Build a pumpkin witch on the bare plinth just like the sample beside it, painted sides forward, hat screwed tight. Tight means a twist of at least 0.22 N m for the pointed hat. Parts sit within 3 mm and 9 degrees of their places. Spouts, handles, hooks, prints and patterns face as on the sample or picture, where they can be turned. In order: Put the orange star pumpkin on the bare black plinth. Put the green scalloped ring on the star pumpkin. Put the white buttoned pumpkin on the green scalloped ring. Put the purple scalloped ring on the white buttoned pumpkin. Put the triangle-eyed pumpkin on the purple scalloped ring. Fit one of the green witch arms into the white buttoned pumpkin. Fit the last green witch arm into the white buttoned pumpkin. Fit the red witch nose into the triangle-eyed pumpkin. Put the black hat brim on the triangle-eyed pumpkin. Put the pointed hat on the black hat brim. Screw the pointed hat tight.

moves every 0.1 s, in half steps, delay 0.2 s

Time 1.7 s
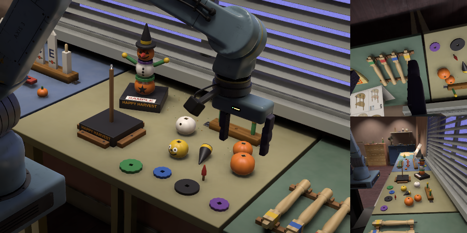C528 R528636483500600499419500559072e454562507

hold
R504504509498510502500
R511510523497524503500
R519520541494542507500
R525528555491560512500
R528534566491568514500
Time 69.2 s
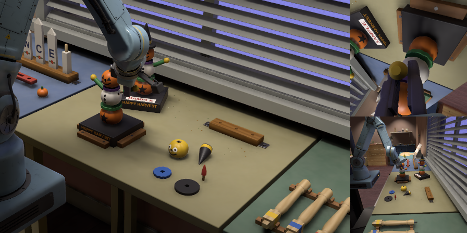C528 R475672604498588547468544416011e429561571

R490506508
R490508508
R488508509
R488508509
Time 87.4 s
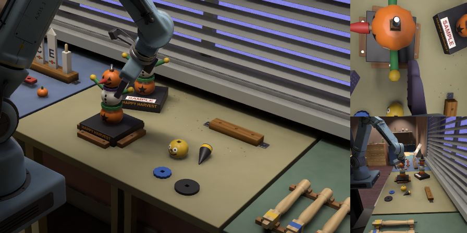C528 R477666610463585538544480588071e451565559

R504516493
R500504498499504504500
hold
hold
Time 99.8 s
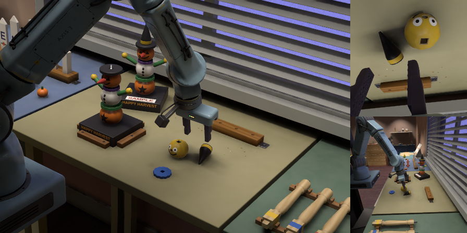C528 R519689582511597521413500550050e471574543

R504506499505490497500
hold
hold
R504514509500500500492
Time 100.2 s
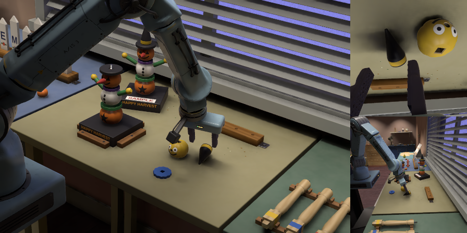C528 R521693581511595529406500535050e479579532

R510528519
R517542526
R518548529500502500497
R514540520
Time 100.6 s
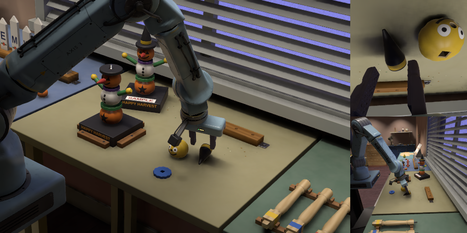C528 R523697583511595529406500535042e481582534

R509528506
R505512497
hold
hold
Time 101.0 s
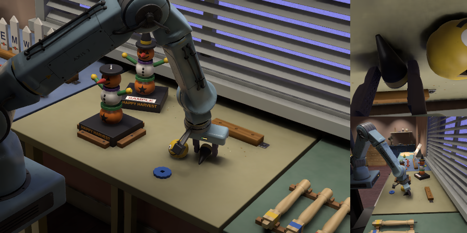C528 R525704586511595529407500536039e486589539

R500500500500500500461
hold
hold
hold
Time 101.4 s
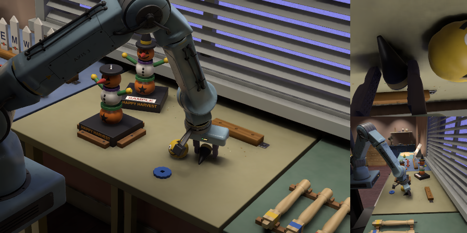C528 R525705586511595529407500536036e486589539

hold
hold
hold
hold
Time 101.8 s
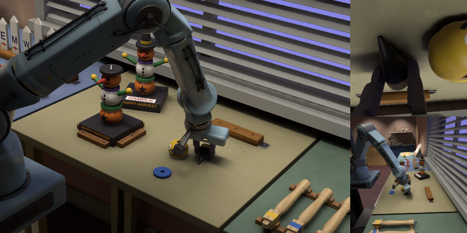C528 R525705586511595529407500536030e486589539

R496476501494494501500
R487450501485486505500
R475428503470472507500
R464416504453458510500
R455412508443452508500
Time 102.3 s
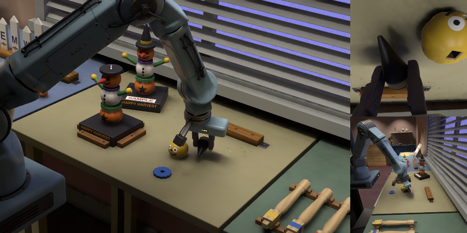C528 R524698586507597522404501529030e483585541

R451412509442450503500
R444418510441450497500
R442422513442450493500
R439424517441448487500
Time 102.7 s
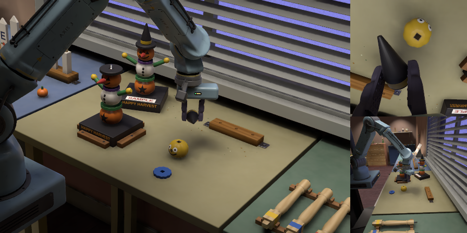C528 R514679588503599483400501493030e468575555

R436428518442448483500
R431434523446450477500e418478545
R430438527449450472500
R428444529452450467500
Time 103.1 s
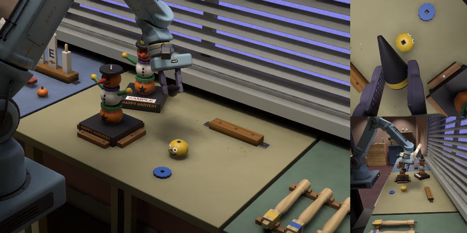C528 R499661592530580447412501452030e446567570

R425450532455450463500
R422456536460450458500
R417464539463450455500
R417478541468452452500
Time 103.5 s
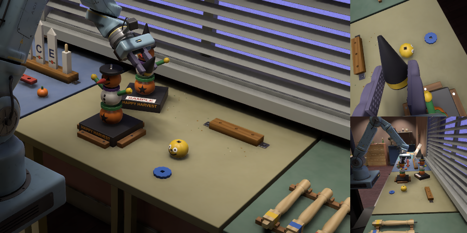C528 R485651598563552443433501426030e433565576

R418492543472452451500
R433502534480460461500
R452508524486470470500
R475506513491484484500
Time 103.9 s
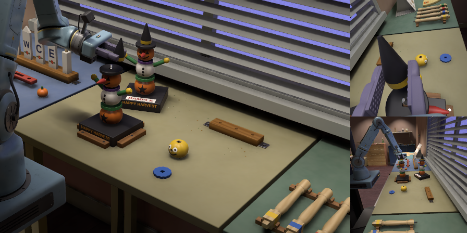C528 R466647608594511466466501406030e412569588

hold
hold
hold
R507504497
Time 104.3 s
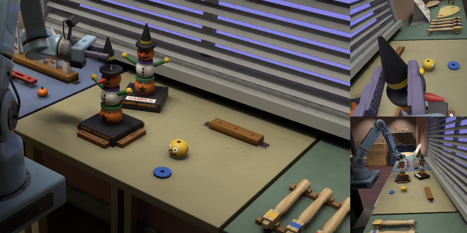C528 R463648610596503473473500404030e408571591

R513508495
R513512497
R506512499
hold
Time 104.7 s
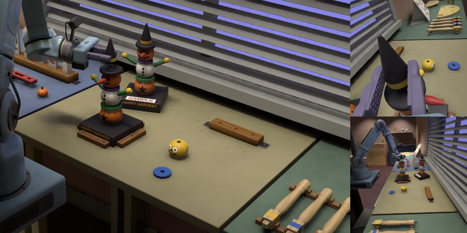C528 R465649609596503473473499404030e409572592

R500502500
hold
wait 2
R500504500
R500506500
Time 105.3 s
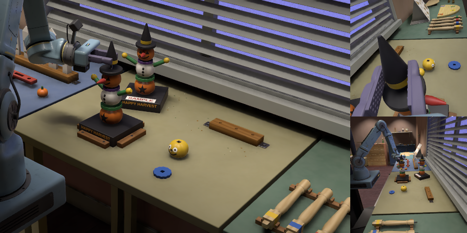C528 R465650609596503473473499404030e410573593

R500508500
R500510500
R500512500
R500510500
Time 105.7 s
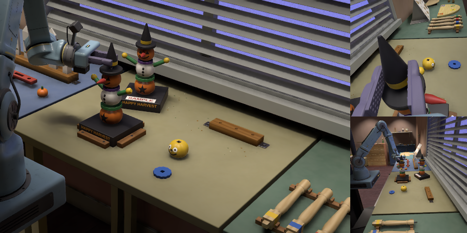C528 R465652609596503473473500404030e410574594

R500510500
R500510500
R500500500
hold
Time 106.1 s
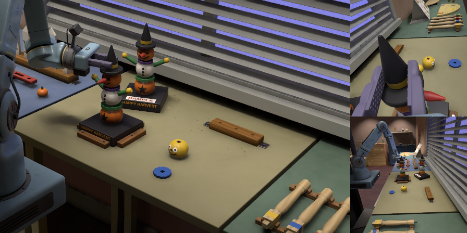C528 R465653609596502473473500404030e410575595

hold
hold
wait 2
R500500500500500500512
hold
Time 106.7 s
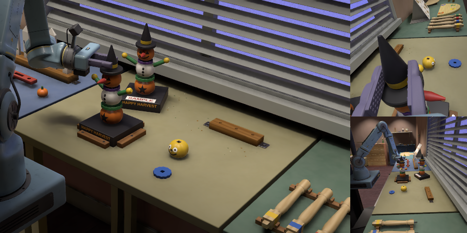C528 R465653609596503473473500404030e410575595

hold
R502500500498500502500
R500500500500500502500
R499500496503500507500
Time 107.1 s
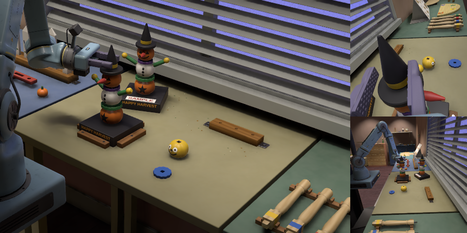C528 R465653609596503473473500404042e410575595

R497502493503500513500
R499502494506500526500
R498502498512500540500
R498502498515500551500
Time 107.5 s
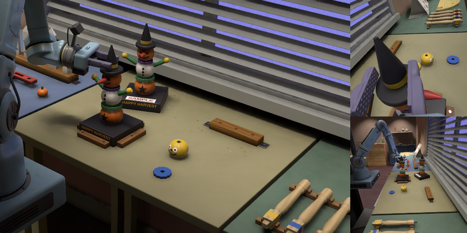C528 R465653608596510473473499404042e411573593

R498504500516500557500
R498504502517500559500
R498504500517502559500
R498504502517502561500
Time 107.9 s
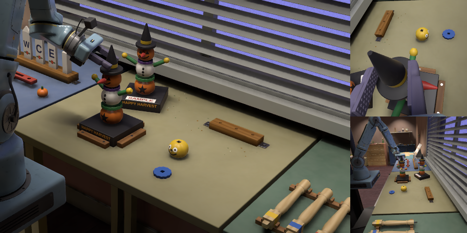C528 R464654608584548476473499404042e417562578

R498504502517500561500
R496502501517500559500
R496502501517500561500
R496500501517500561500
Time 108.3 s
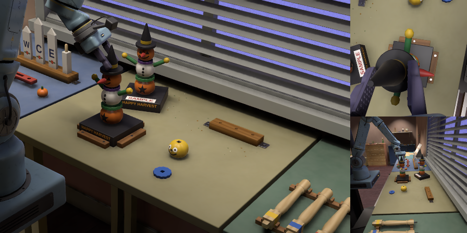C528 R464655608550585485473499404042e423555559

R498500502517500559500
R498502502515502553500
R498502502513502542500
R498502500507500524500
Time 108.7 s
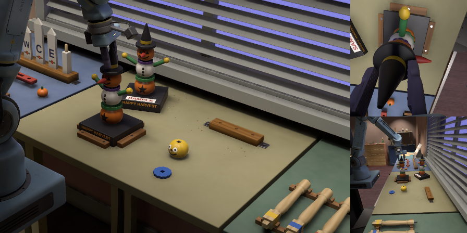C528 R463655608515599495473500404042e428554552

R498500498502500509500
hold
hold
hold
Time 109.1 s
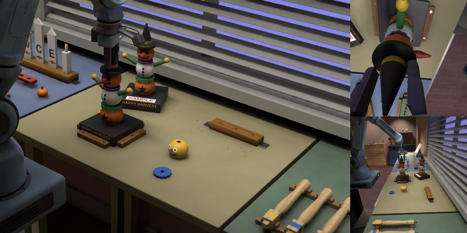C528 R463655608500600500473500404042e433554550

hold
R506502499500456500500
R514502501500412500500
R520500502500394500500
R518500504500394500497
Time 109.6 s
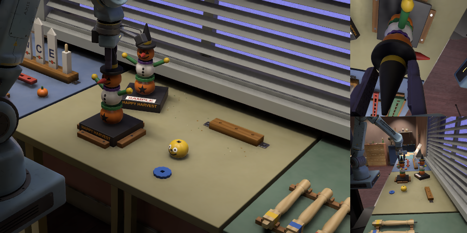C528 R464655608500600500504500400042e435555549

R511500507500422500500
R503500507500464500460
R499500506500492500460
hold
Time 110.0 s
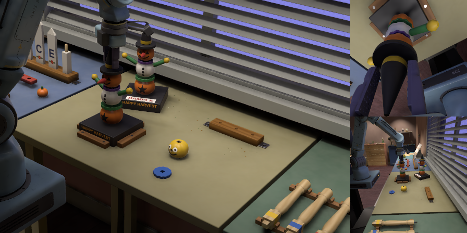C528 R467655609500600500555500417037e439556548

hold
hold
hold
R494502499500544500500
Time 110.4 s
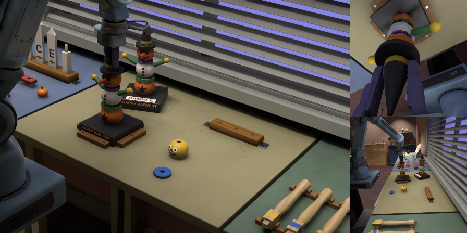C528 R466655610500600500556500417030e440556549

R488502499500588500500
R485502501500604500500
R485502503500606500500
R485504505500606500500
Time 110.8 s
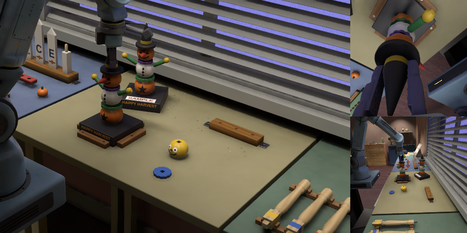C528 R465655609500600500518500402030e438556550

R486504507500604500500
R488502509500600500500
R489502512500600500500
R491502512500602500500
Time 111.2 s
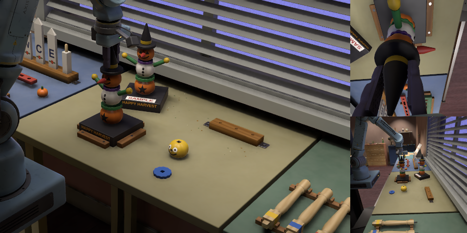C528 R462655610500600500443500418030e433555552

R495502515500604500500
R496502516500606500500
R498504516500606500500
R502504517500606500500
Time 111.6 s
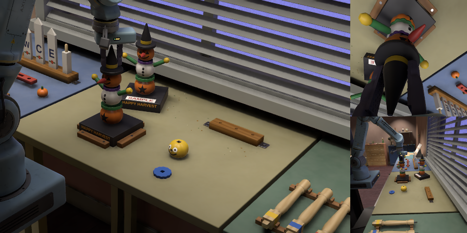C528 R460655612500600500402500480030e429555555

R505502515500608500500
R507504514500610500500
R509504512500610500500
R512504511500612502500
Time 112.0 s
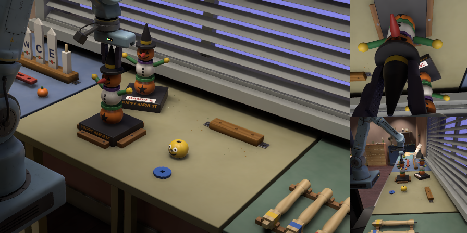C528 R461655615501600500417501556030e427555558

R513504507500612500500
R513504505500614500500
R514504501500616500500
R515504497500616502500
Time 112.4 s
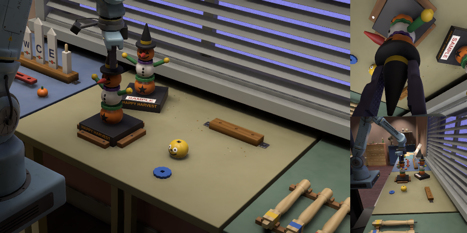C528 R464655617501600500486500599030e425556562

R513504495500618502500
R510504492500618500500
R509504490500616500500
R507504489500618500500
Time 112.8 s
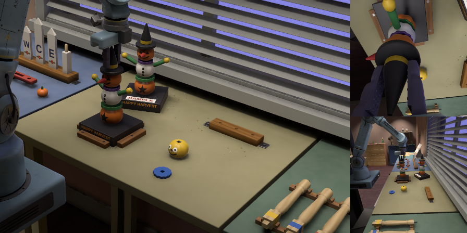C528 R467655616500600500567500574030e423557565

R503504486500618500500e486500507
R499504487500614500500
R497504487500612500500
R492504488498612500500
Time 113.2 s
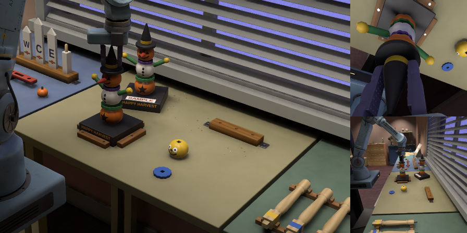C528 R468655612500600500600500497030e419557567

R492504492500598500500
R495504497500556500500
hold
R500504502500502502500
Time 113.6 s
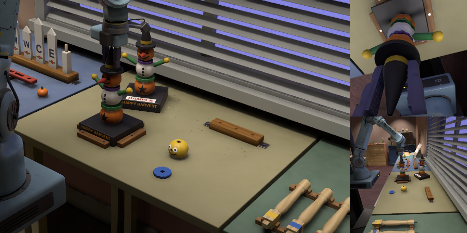C528 R467655610501600499571499430030e414557569

hold
hold
R500500500500500500500
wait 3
R500500502500500500510
hold
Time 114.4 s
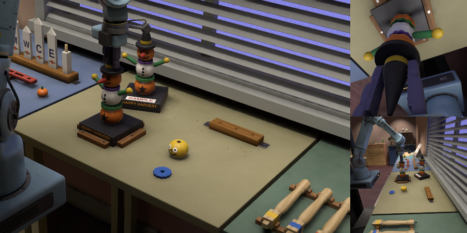C528 R467655610500600499569499428030e413557569

hold
R500500500
hold
R502500498
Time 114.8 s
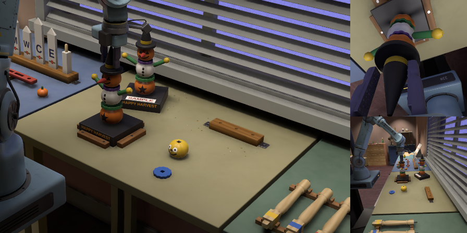C528 R467655610500600499569499428040e413557569

R504502499500492500500
R507502504500454500500
R510500510500412500500
R509498516500390500500
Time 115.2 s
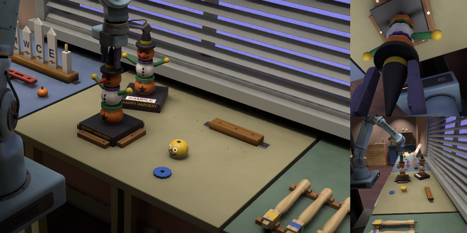C528 R467655610500600499573499432040e414557569

R504500519500384502500
R499500520500384502500
R498500518500384500500
R492500517502384500500
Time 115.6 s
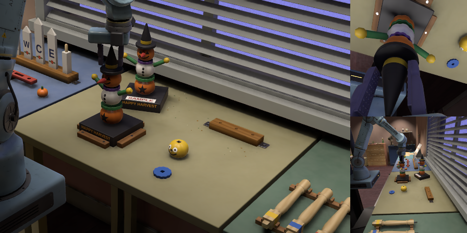C528 R469655613500600499600500507040e419558568

R488500516500384500500
R485500511500382500500
R484500509500382500500
R483500504500384500500
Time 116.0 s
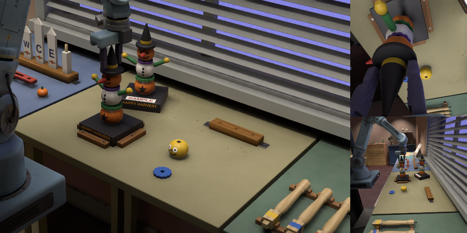C528 R467655617500600499559500581040e423557566

R481500502500386500500
R480500498500386500500
R483500494500388500500
R484500488500390500500
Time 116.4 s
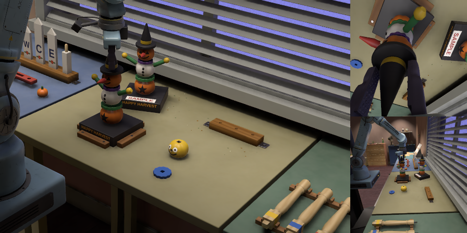C528 R463655618501600499476501597040e425557563

R487500487500388502500
R491500486500390500500
R493500484500394500500
R496500481500396500500
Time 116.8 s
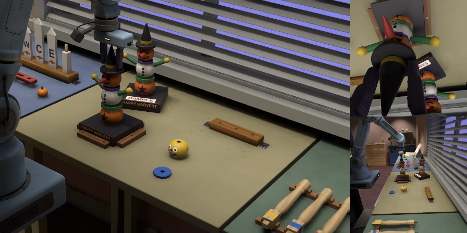C528 R460655616500600499412500547040e427556559

R502500482500398500500
R505500485500396500500
R507500485500400500500
R509500486500398500500
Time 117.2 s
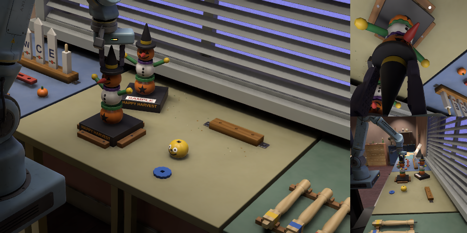C528 R460655612501600499404500472040e429555555

R511500488500398502500
R512500491500400502500
R516500493500400500500
R517500496502400500500
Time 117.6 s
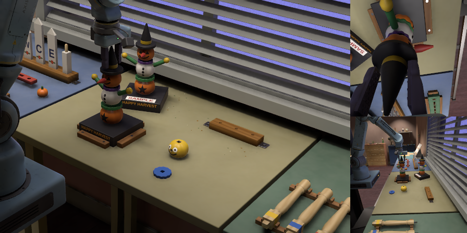C528 R462655609500600499450499413040e432554552

R518500500502398500500
R518500504500396500500
R513500507500406500497
R506500508500442500500
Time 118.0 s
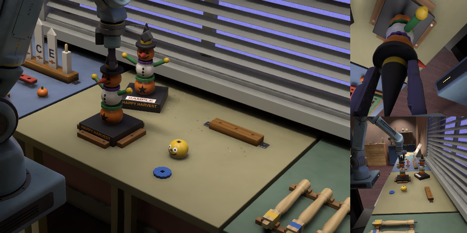C528 R466655609501600500533500406040e438556549

R501500506500480500460
hold
hold
hold
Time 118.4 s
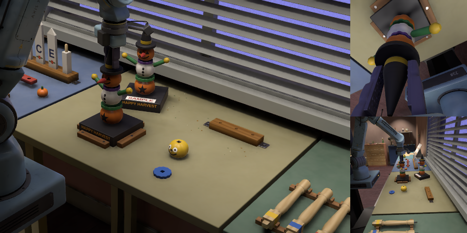C528 R467655610501600500556499417031e440556549

hold
hold
R492500498500544500500
R486500497500588500500
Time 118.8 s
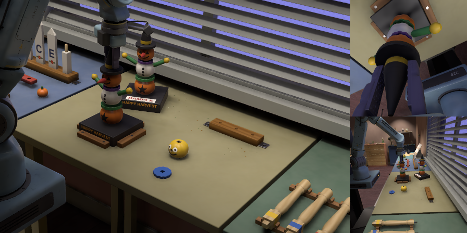C528 R467655610501600500556500417030e440556549

R484500498500604500500
R485502501500606500500
R485502503500604500500
R486502507500604500500
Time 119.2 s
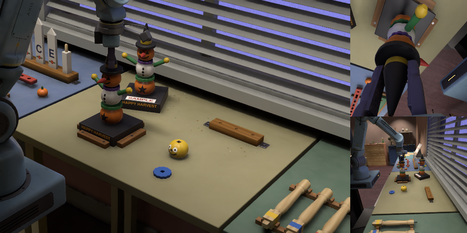C528 R464655609501600499498499400030e436555550

R488502509500602500500
R490502510500602500500
R491502512500602500500
R493502515500604500500
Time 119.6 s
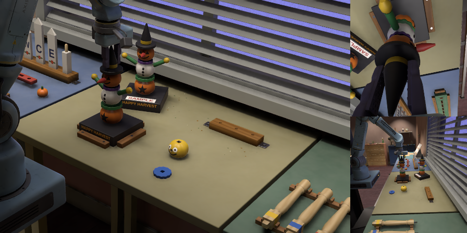C528 R461655610501600499429500430030e432555553

R496502516500604500500
R498502516500606500500
R500502516500606500500
R505502515500606500500
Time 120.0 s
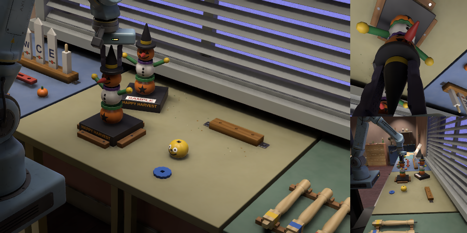C528 R460655613500600499400500500030e429555556

R507502514500610500500
R509502512500612500500
R512502511500612500500
R515502507500612500500
